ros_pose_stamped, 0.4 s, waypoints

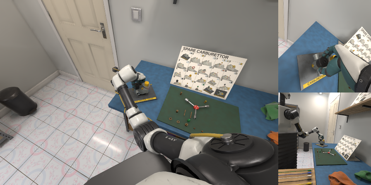R 579 -266 120, 3 -3 -100, 59 -80 4, 42, tips 15 18 125, 24 75 126, 6 75 126, -10 40 65, -21 39 59. Base. Head -26 49. Camera 68 -36 694, 58 -28 -76, -43 -90 0
pose: {position: {x: 0.5786, y: -0.2665, z: 0.1197}, orientation: {x: 0.950, y: 0.312, z: 0.008, w: 0.019}}
gripper: {position: 0.0422}
thumb: {thumb_x: 0.0151, thumb_y: 0.0180, thumb_z: 0.1246}
index: {index_x: 0.0240, index_y: 0.0752, index_z: 0.1256}
middle: {middle_x: 0.0060, middle_y: 0.0753, middle_z: 0.1256}
ring: {ring_x: -0.0099, ring_y: 0.0402, ring_z: 0.0654}
little: {little_x: -0.0214, little_y: 0.0394, little_z: 0.0586}
base: {forward: 0.0000, left: 0.0000, turn_left: 0.000}
head: {pan: -0.448, tilt: 0.851}

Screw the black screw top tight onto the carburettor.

pose: {position: {x: 0.5791, y: -0.2665, z: 0.1195}, orientation: {x: 0.727, y: 0.686, z: 0.018, w: 0.018}}
gripper: {position: 0.0431}
thumb: {thumb_x: 0.0144, thumb_y: 0.0167, thumb_z: 0.1245}
index: {index_x: 0.0240, index_y: 0.0743, index_z: 0.1256}
ring: {ring_x: -0.0100, ring_y: 0.0402, ring_z: 0.0656}
little: {little_x: -0.0214, little_y: 0.0394, little_z: 0.0583}
base: {forward: 0.0000, left: 0.0000, turn_left: 0.001}
head: {pan: -0.446, tilt: 0.851}
